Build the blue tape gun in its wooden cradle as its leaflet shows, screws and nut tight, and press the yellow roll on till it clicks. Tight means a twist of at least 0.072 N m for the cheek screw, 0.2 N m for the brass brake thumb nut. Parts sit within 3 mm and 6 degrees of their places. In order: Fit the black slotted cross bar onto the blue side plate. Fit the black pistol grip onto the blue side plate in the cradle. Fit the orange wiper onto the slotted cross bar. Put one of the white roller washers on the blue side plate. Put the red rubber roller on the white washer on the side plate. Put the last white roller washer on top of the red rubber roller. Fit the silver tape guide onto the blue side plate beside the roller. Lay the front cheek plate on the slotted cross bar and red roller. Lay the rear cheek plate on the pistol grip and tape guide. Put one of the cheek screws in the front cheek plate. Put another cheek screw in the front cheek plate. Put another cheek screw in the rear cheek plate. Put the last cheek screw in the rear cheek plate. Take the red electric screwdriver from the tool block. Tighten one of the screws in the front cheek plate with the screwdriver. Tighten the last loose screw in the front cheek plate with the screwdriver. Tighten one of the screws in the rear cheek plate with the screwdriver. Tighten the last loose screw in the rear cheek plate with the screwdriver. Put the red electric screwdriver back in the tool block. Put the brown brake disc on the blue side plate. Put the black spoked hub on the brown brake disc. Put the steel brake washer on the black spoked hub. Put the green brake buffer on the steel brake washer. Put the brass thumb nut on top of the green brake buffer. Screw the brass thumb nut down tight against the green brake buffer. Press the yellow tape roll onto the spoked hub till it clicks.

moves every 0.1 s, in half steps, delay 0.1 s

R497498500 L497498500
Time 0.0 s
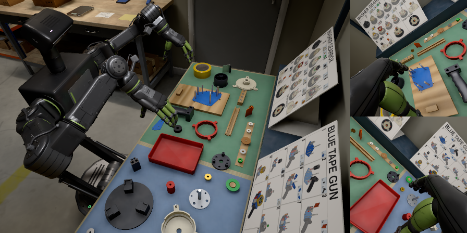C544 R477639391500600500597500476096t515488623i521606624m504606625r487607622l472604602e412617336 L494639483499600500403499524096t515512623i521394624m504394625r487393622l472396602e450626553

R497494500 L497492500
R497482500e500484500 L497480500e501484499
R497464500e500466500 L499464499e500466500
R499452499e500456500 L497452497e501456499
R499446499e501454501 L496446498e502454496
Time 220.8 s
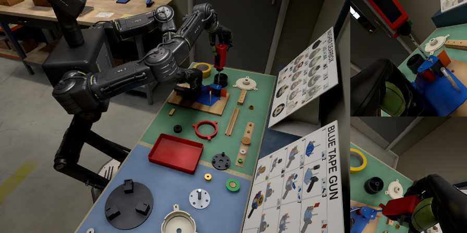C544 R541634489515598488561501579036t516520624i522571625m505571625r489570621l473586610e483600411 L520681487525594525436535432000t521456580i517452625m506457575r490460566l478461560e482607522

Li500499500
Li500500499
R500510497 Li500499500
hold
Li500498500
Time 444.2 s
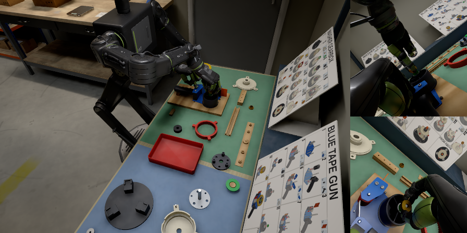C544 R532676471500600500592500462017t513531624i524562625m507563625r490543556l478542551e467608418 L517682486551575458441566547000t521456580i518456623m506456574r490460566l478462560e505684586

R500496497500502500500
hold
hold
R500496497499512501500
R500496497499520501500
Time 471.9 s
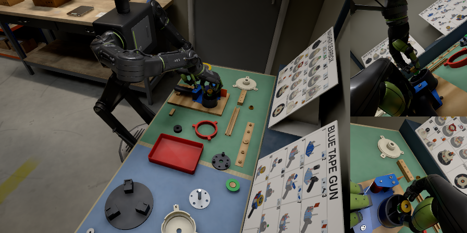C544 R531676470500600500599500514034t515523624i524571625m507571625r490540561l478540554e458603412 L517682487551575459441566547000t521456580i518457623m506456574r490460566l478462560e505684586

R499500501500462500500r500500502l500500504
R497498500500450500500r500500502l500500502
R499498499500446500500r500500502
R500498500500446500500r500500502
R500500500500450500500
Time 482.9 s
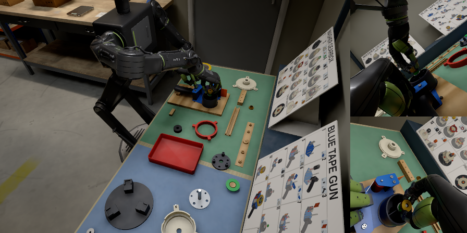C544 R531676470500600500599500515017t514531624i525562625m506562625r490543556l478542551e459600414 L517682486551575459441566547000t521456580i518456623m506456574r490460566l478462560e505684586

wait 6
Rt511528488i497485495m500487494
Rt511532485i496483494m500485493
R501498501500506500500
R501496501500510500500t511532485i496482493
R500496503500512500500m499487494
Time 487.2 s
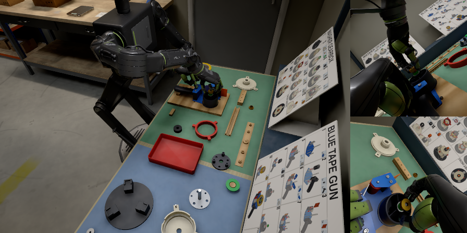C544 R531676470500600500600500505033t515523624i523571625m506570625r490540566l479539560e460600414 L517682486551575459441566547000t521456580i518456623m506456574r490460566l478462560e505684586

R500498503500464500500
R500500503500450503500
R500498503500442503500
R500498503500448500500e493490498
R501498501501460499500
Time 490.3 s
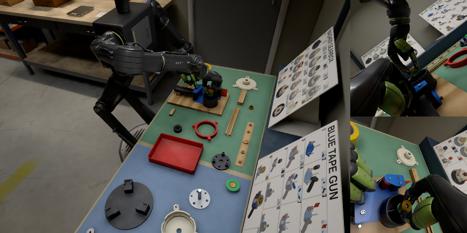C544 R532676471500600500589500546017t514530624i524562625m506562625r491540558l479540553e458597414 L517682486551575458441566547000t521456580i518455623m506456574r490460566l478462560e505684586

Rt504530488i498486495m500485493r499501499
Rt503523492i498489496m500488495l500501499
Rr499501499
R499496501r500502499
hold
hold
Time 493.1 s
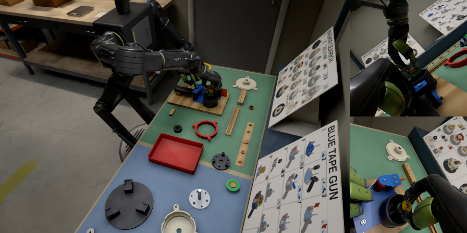C544 R532676471501600500596499528016t512531624i524561625m507562625r490543556l478542551e458597414 L517682486551575459441566547000t521456580i518455623m506456574r490460566l478462560e505684586

hold
hold
hold
R498496504500522500500e509496508
R500496503500538500500
R500496503500528500500t511533485m496481490
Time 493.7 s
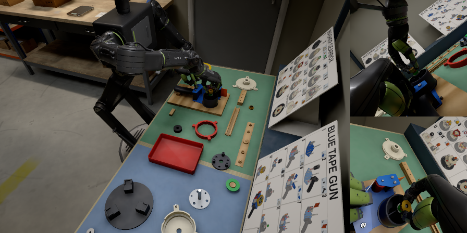C544 R532676471500600500599500515017t512531624i524561625m509562625r490543556l478542551e460597415 L517682486551575459441566547000t521456580i518456623m506456574r490460566l478462560e504684586

hold
hold
Rt513533484i497483493m502488494
R500496506500504500500m503490495
R500496508500522500500t511533485i497481493m502492497
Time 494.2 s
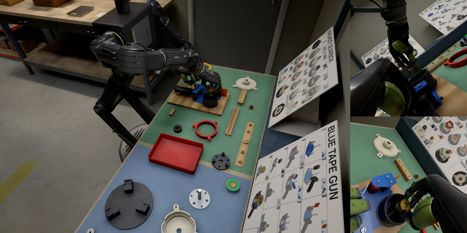C544 R532676469500600500600500509013t515532623i524564625m505556622r490543556l478542551e460597415 L517682486551575459441566547000t521456580i518456623m506456574r490460566l478462560e505684586

R499496514500540500500
R499496514500530500500e522496518
R501496513501512499500m500490495
hold
R499496511501500501500
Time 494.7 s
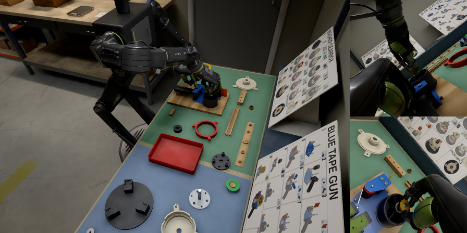C544 R532676470501600499599499489014t512532623i524563625m505556623r490543556l478542551e463597417 L517682486551575459441566547000t521456580i518456623m506456574r490460566l478462560e505684586

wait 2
Rt511525490i498485495m500493496
Rt504509498i499495499m500497499
Rt500499500i500501500m500501500
Rt500497500i499503500m500503500
Rt501496500i500505500m500505500
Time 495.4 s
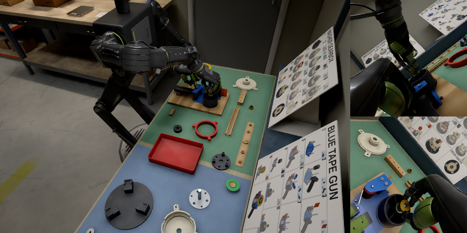C544 R532676470500600500599500489017t511529624i524564625m505558624r490543556l478542551e463597418 L517682486551575459441566547000t521456580i518456623m506456574r490460566l478462560e505684586

Rt503490500i500511500m501513501r500498504l501498502
Rt504491501i500506500m501514501r500499504l501498506
Rt503495501m501510501r500498507l500499504
Rt501500500m501502500r500500504l500499502
Rr500501503l500500502
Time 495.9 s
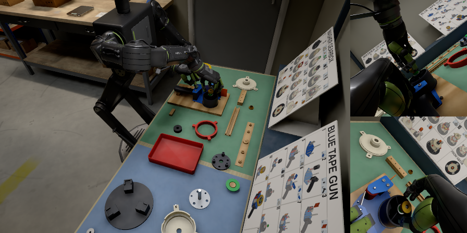C544 R532675471500600500599500489040t515519625i524573625m506574625r490541562l478540556e463597418 L517682486551575459441566547000t521456580i518456623m506456574r490460566l478462560e505684586

Rr500500502
Rt500501500r500499503l500500502
Rl500500502
hold
hold
R499500501
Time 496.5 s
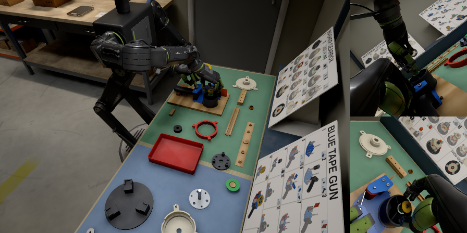C544 R532676471500600500599500489037t515521624i524573625m506573625r490540566l478539559e463597418 L517682486551575459441566547000t521456580i518455623m506456574r490460566l478462560e505684586

hold
hold
hold
hold
hold
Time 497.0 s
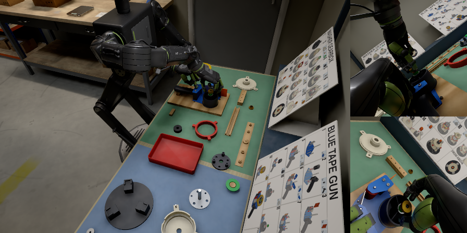C544 R532676471500600500599500489037t515521624i524573625m506573625r490540566l478539559e463597418 L517682486551575459441566547000t521456580i518455623m506456574r490460566l478462560e505684586

hold
Rt500504500i500495500m500496500
hold
Rt500504500i500495500m500496500
Rt500503500i500495500m500496500
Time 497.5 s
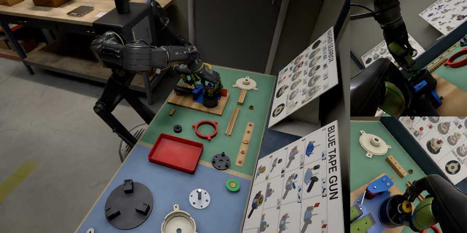C544 R532676471500600500599500489029t515525624i524568625m506569625r490540566l478539559e463597418 L517682486551575459441566547000t521456580i518455623m506456574r490460566l478462560e505684586

Rt500503500i500495500m500496500
Rt500503500i500494500m500496500
Rt500504500i500494500m500496500
Rt500504500i500496500m500498500
Rt500505499i499497499m500498499
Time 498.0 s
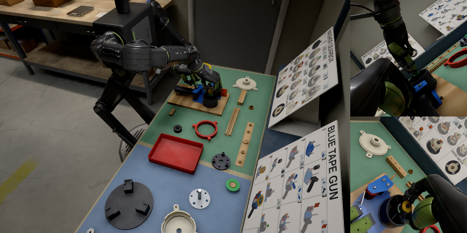C544 R532676471500600500599500489020t515528624i524561626m506564625r490540566l478539559e463597418 L517682486551575459441566547000t521456580i518455623m506456574r490460566l478462560e505684586

Rt502515495i498492497m500493497r500500498l501500498
Rt503525491i497487495m499489495r500500497
Rt503526490i497486495m499488495r500500497l501501497
R499498501t503526490i497484494m499487495r500500497
R499500501t503526490r500500497l500500498
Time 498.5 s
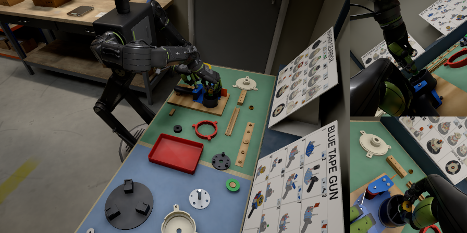C544 R532676471500600500599500489017t515531624i523561626m506563625r490540563l479540556e463597418 L517682486551575458441566547000t521456580i518455623m506456574r490460566l478462560e505684586

R499504501r500500497l500500498
R497506500r500500497l500500498
R497506500
Rr500501497l500501498
hold
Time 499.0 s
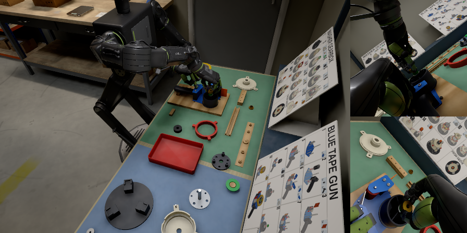C544 R532676471501600500599499489016t514531624i523560626m505563625r490540559l479540553e463598418 L517682486551575459441566547000t521456580i518455623m506456574r490460566l478462560e505684586

hold
Rr499501499l500501499
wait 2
R497508500r500501499
R497512500
R499514499
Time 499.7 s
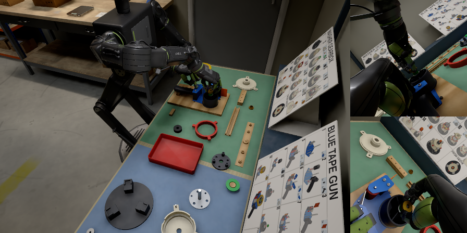C544 R532676471501600500599499489016t514531624i523560625m505563625r490542556l478542551e464598418 L517682486551575459441566547000t521456580i518455623m506456574r490460566l478462560e505684586

R499516499
hold
hold
R497512500
hold
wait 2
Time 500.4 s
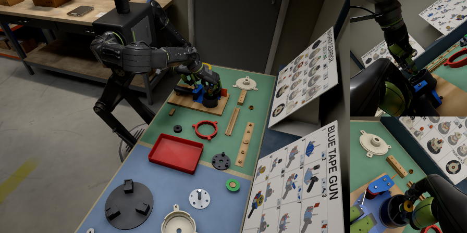C544 R532677471501600500599499489016t514530624i523560625m505563624r490543556l478542551e464598418 L517682486551575459441566547000t521456580i518455623m506456574r490460566l478462560e505684586

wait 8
R499508499
R499506499
R497502500
R497500500
hold
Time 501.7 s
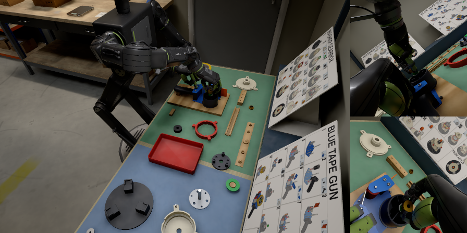C544 R532677471500600500599500489016t514530624i523560625m505563625r490543556l478542551e464598418 L517682486551575459441566547000t521456580i518456623m506456574r490460566l478462560e505684586

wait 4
Rt502525491i498486495m500489496
Rt501513496i499493498m501495498
Rt500499500i499500500m501500500
Rt500498500i499502500m500502500
Rt500496500i500504500m499504500
Rt500495500i500508500m500506500r500499502l500499502
Ri500508499m501506500r500499504l500499503
Rt501498500i500504499m501502500r500497505l501498505
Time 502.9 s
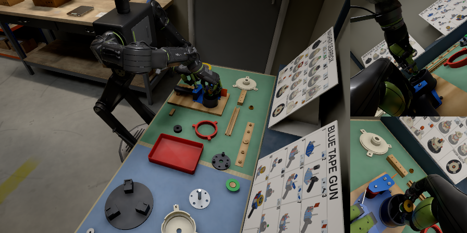C544 R532677471500600500599500489026t514526624i523566626m505568625r490542556l478542552e464598418 L517682486551575459441566547000t521456580i518456623m506456574r490460566l478462560e505684586

Ri500501500r500499506l500499503
R500494500i500499500
R500492500t500501500i501500500r500500504l501499504
R500492500t500504500i500496500m500496500r500500503
hold
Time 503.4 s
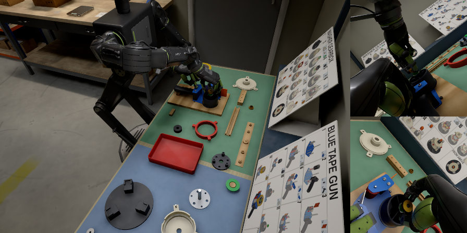C544 R532676471500600500599500489031t515524624i524570625m506570625r490540564l478540557e463598418 L517682486551575459441566547000t521456580i518456623m506456574r490460566l478462560e505684586

Rt500503500i500496500m500496500
Rt500503500i500496500m500496500
Ri500496500m500496500
Rt500500501i500496500m500501500
Rt500498500i500495500m500501500
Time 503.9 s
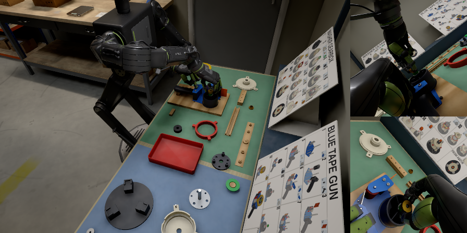C544 R532676471500600500599500489021t515529624i524564625m506565625r490540566l479539560e463598418 L517682486551575459441566547000t521456580i518456623m506456574r490460566l478462560e505684586

Rt501512497i499495499m500494498r500500499l500500499
Rt503530488i498486494m500484493r500500497l500500498
Rt503531487i497485493l501500497
R499498501500504500500t504532486i497484493m499484493r500500497
R499498501500510500500t504534484i497483493m499483492r500500497l501500497
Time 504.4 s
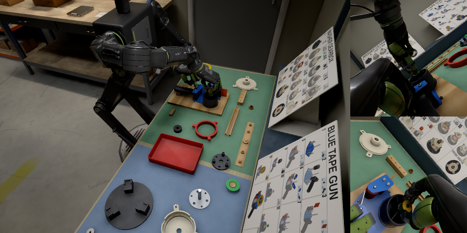C544 R532676471500600500599500489017t515531624i524561625m507563625r490540564l479539557e463598418 L517682486551575459441566547000t521456580i518456623m506456574r490460566l478462560e505684586

R499498501500512500500m499483492r500500497
R499496501500514500500r500500497l500500498
R499496501500510500500t506535483i496482493m498481491r500500497l500500498
R500498500l500500498
Rt508539479i496480491m498478489r500501498l500501498
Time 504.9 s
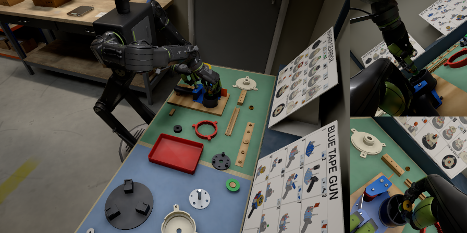C544 R532676471500600500598500479016t513532623i523561625m506564625r490540559l479539553e465598419 L517682486551575458441566547000t521456580i518456623m506456574r490460566l478462560e505684586

Rt509543475i497477489m499476488r500501498
Rt510545473i497475488m502477487l500501499
Rt509544473m505480489r499501499l500501499
hold
hold
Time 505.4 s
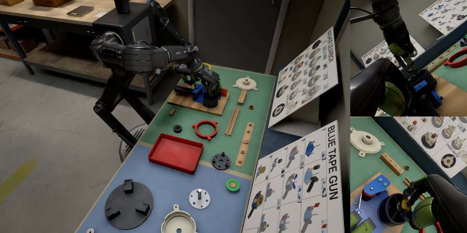C544 R531676470500600500598500479013t516533623i528561625m504561624r490541557l478541551e465598419 L517682486551575459441566547000t521456580i518456623m506456574r490460566l478462560e505684586

R502500506r500502499l500501500
R502504506500500500500
R501508504
R501510504e505502503
R501514504t507543474i491475487e507502505
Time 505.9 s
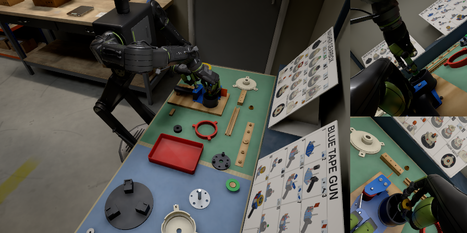C544 R531677471500600500598499478012t515533623i528561625m503560623r490543556l478542551e465598419 L517682486551575459441566547000t521456580i518455623m506456574r490460566l478462560e505684586

R502516506
R501516504
Li502510495
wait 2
R501510504
R501506504i493473487 Li502510496
R503502503
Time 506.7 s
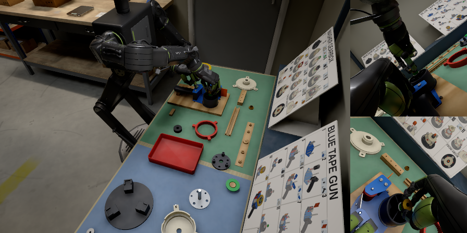C544 R531677471501600500598499479013t514533623i526561625m502560623r490543556l478542551e465598419 L516682486551575459441566547000t521456580i518455623m506456574r490460566l478462560e505684586

R501500504 Li502510495
R503500503500510500500 Li502510495
R503500503500520500500 Li503511495
R503500503500522500500 Li502510495
R501500501500522500500i495472486m503479488
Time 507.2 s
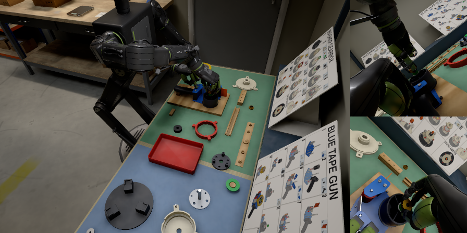C544 R531676471500600500596500472013t513533623i525562625m502560624r490543556l478542551e466598420 L516682486551575459441566547000t521456580i518455623m506456574r490460566l478462560e505684586

R501500501500522500500
R501500501500520500500e516494518
R500500500500512500500
Rt513543474m502476487
hold
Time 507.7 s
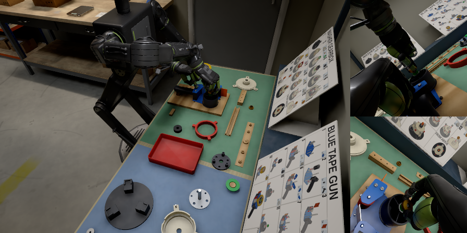C544 R532676471501600500590499457014t509534622i524561625m502562624r490543556l478542551e470597423 L517682486551575458441566547000t521456580i518455623m506456574r490460566l478462560e505684586

hold
R500500500500516500500t514543474m500477488
R500500500500530500500
R500500503501522501500
hold
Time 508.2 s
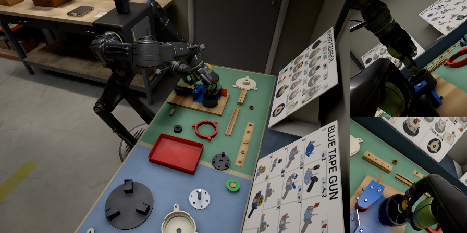C544 R532676471501600500585499447014t510532623i523562625m504561624r490543556l478542551e472598425 L517682486551575459441566547000t521456580i518456623m506456574r490460566l478462560e505684586

Rt516545473
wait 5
Rt511530488i498482493m502486493
Rt502505499i500497499m501497499
Rt500499500i500502500m499501500
Rt500497499i499504500m499504500
